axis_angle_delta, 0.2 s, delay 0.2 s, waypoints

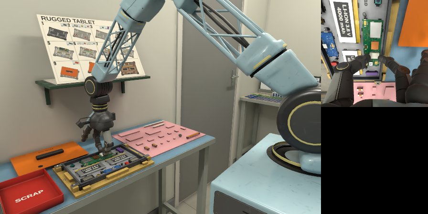R 755 112 50, 4 -1 -100, 100 -9 4, 19, tips 0 -23 175, 30 124 157, 0 20 177, -30 123 158. Base. Camera -9 570 461, 66 -71 -25, -73 -68 0

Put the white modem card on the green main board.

position: 0.0 0.0 0.2; rotation: 0.71 -0.13 0.69 0.7; gripper: 2.3; thumb: 0.0 -0.1 0.0; index: 0.0 0.1 -0.1; middle: 0.0 0.3 0.1; ring: 0.0 0.1 -0.1
base: 0.0 0.0 0.0
